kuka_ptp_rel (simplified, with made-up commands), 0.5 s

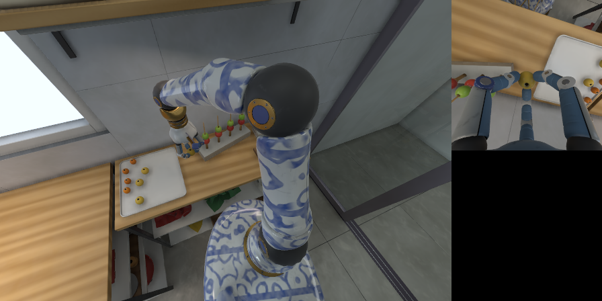R joints -15 19 27 103 -12 64 -44, 402 243 173, -2 -7 -100, -1 100 -7, 27, tips 0 -22 146, 18 10 146, -19 11 147. Torso joints 483. Base. Camera 13 144 698, 58 -6 -81, -10 -99 0

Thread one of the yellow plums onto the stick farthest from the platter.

PTP_REL {A1 10.59, A2 -1.06, A3 -1.55, A4 -9.98, A5 -0.10, A6 10.33, A7 -25.62}
GRIP(11.9)
